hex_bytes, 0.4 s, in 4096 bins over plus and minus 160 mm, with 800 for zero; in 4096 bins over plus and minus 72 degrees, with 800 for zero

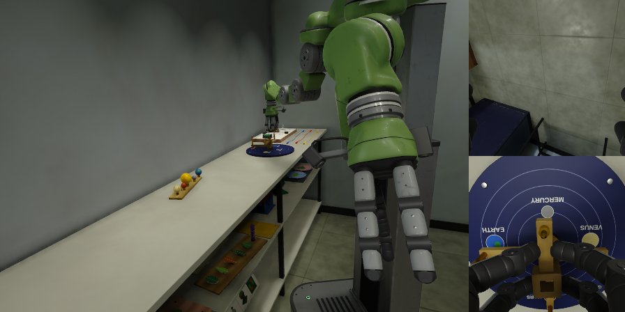R 214 304 1721, 0 100 0, -46 0 -89, 6, tips 18 -12 143, 18 10 143, -18 18 145, -18 -18 146. L 163 190 261, -1 87 -50, 50 44 75, 126, tips 18 74 147, 18 -74 147, -18 -74 147, -18 74 147. Base. Camera 437, -2 25 97, 100 7 0

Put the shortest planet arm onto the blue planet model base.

7D881E9097F2801816FFF800800800800800800800800800800800800800800800800800800000800800800800800800800800800800800800800800800
